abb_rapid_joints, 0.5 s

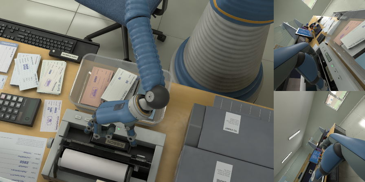R joints 101 39 32 99 88 -57 -86, 683 -80 1099, -9 99 8, 100 9 3, 154, tips 26 -17 196, 37 167 199, 7 168 200, -22 168 194. L joints 79 18 -73 99 -35 84 47, 409 905 883, 1 35 -94, -100 -2 -2, 110, tips 27 18 196, 27 -167 197, 10 -70 120, -18 -64 107. Torso joints 339. Camera 198 1453 2350, 10 -46 -88, -96 -27 3
T_ROB_R: MoveAbsJ [101.1,38.8,31.8,98.7,87.9,-56.6,-85.7], vmax, fine, tool0;
T_ROB_R: g_MoveTo 153.6;
T_ROB_R: Set_thumb [26.3,-17.3,196.4];
T_ROB_R: Set_index [37.1,167.0,198.5];
T_ROB_R: Set_middle [7.0,167.8,199.6];
T_ROB_R: Set_ring [-22.1,168.4,193.7];
T_ROB_L: MoveAbsJ [79.4,18.3,-72.7,98.7,-34.5,84.3,47.3], vmax, fine, tool0;
T_ROB_L: g_MoveTo 110.1;
T_ROB_L: Set_thumb [26.5,17.6,196.3];
T_ROB_L: Set_index [26.8,-166.9,197.5];
T_ROB_L: Set_middle [10.4,-70.0,119.7];
T_ROB_L: Set_ring [-18.3,-64.3,106.9];
Set_torso [339.5];

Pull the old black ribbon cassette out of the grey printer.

T_ROB_R: MoveAbsJ [101.0,38.7,31.8,98.6,87.9,-56.6,-85.7], vmax, fine, tool0;
T_ROB_L: MoveAbsJ [76.1,18.6,-69.7,95.9,-31.6,82.1,46.0], vmax, fine, tool0;
T_ROB_L: g_MoveTo 110.0;
T_ROB_L: Set_thumb [26.4,17.3,196.4];
T_ROB_L: Set_middle [10.6,-70.4,119.9];
T_ROB_L: Set_ring [-18.7,-64.1,106.9];
